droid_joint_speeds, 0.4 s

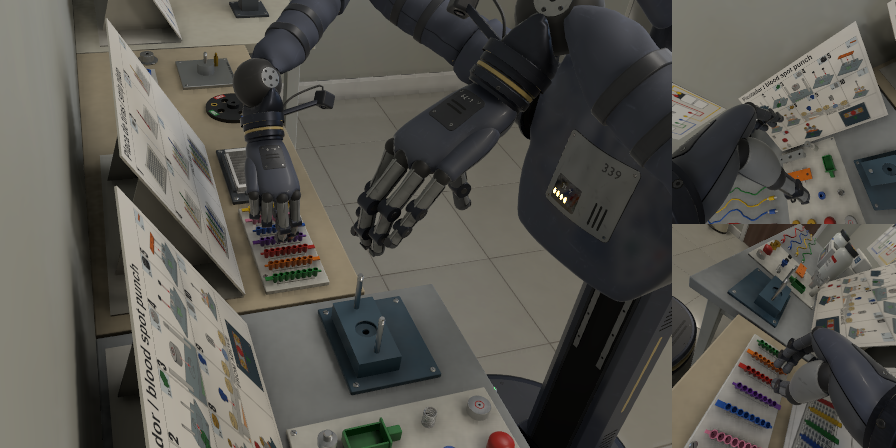R joints -47 117 35 108 142 -46 -66, 463 -253 62, 1 6 -100, 21 98 6, 13, tips 15 33 125, 24 61 125, 6 61 125, -10 40 66, -21 40 59. L joints 120 30 -76 101 86 -101 69, 495 82 335, 0 0 -100, -100 0 0, 96, tips 15 12 123, 21 -106 124, 4 -106 125, -13 -107 122, -28 -104 102. Torso joints 576. Camera 858 502 742, -43 -66 -61, -87 49 8

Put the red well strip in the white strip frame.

[-0.03, 0.00, 0.00, 0.00, 0.00, 0.02, -0.02, 0.87, 0.000, 0.000, 0.000, 0.000, 0.000, 0.000, 0.000, 0.000, 0.000, 0.000, 0.000, 0.000, 0.000, 0.000, 0.000, 0.00, 0.00, 0.00, 0.00, 0.00, 0.00, 0.00, 0.00, 0.000, 0.000, 0.000, 0.000, 0.000, 0.000, 0.000, 0.000, 0.000, 0.000, 0.000, 0.000, 0.000, 0.000, 0.000, 0.000]
